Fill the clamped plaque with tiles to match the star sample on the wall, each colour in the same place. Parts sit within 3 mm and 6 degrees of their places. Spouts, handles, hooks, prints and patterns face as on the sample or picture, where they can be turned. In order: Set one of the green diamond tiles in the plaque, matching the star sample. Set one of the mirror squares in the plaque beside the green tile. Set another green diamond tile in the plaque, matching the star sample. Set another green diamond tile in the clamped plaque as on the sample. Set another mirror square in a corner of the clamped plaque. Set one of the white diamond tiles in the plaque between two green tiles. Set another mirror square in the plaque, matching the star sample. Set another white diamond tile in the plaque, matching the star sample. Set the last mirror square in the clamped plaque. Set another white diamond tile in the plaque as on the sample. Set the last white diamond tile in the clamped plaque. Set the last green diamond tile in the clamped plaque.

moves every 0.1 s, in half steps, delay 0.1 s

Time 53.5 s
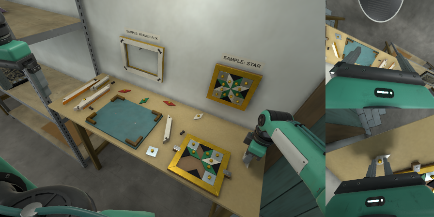C542 R589643340500600500442500418022e571560251 L411567339500600500402500518110e323520368

R498496501500500500478
hold
hold
R499498498
R498494497
R498478497
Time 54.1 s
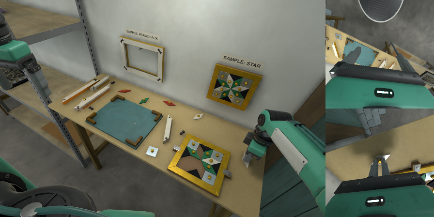C542 R589643340500600500442500418011e571560252 L411567339500600500402500518110e323520368

R496458498
R480448494500498500500
R459450487500496500500
R437460482500496500500
R418472477500494500500
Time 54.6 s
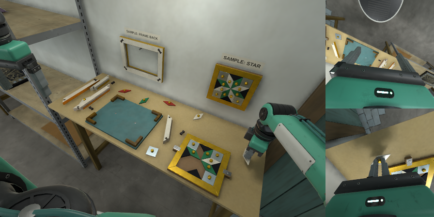C542 R585634339500600500444500417011e571558248 L411567339500600500402500518110e323520368

R406486473500494500500
R402494471500494500500
R402498471498494501500
R403500472498494501500
R406502473500494500500
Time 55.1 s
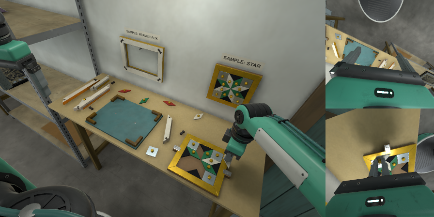C542 R561630332500600500448500415011e571555241 L411567339500600500402500518110e323520368

R413506476500494500500
R429516480
R449528486498496501500
R471530492
R491526496
